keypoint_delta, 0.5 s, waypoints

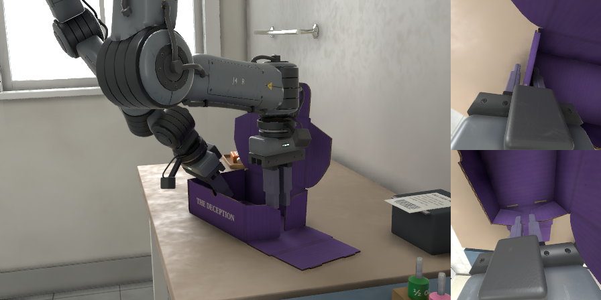R 88 308 975, 1 100 0, 83 -1 56, 16. L -19 351 1172, 44 80 40, 59 8 -81, 24. Base. Camera 1182, -1 21 98, 100 3 0

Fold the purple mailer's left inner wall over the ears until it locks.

R497506499494499498501500504 L495516502502498504502497504 B500500500
